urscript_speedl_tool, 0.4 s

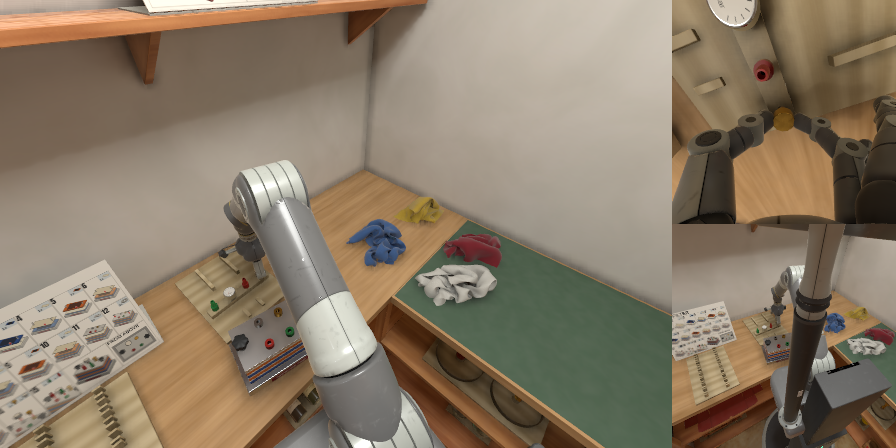R -278 794 659, -3 100 5, -45 -6 89, 20, tips 0 -24 175, 30 109 169, 0 20 177, -30 109 169. Base. Head -35 41. Camera 1718, 0 66 75, 100 0 0

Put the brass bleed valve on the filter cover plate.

speedl(in_tool([0.000, 0.003, -0.079, 0.00, 0.00, -0.06]), a=5)
rq_move(246)
set_thumb([0.000, 0.000, 0.000])
set_index([0.000, -0.016, 0.010])
set_middle([0.000, 0.000, 0.000])
set_ring([0.000, -0.017, 0.011])
set_base([0.000, 0.000, 0.000])
set_head([0.00, 0.00])
